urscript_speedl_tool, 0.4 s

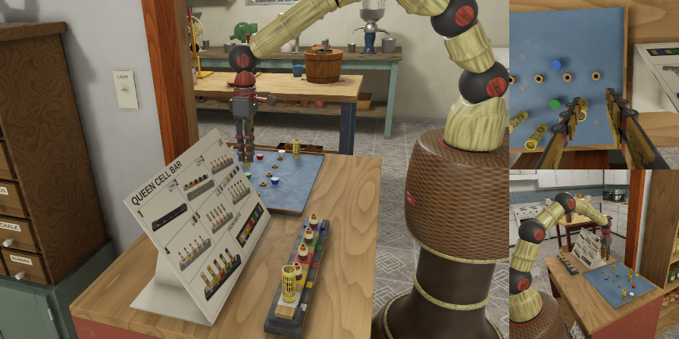R -36 441 1095, 1 100 0, -31 0 -95, 39. Base. Camera 595, -2 42 91, 100 4 0

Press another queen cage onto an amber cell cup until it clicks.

speedl(in_tool([-0.115, -0.069, 0.072, 0.00, 0.00, 0.00]), a=5)
rq_move(180)
set_base([0.000, 0.000, 0.000])
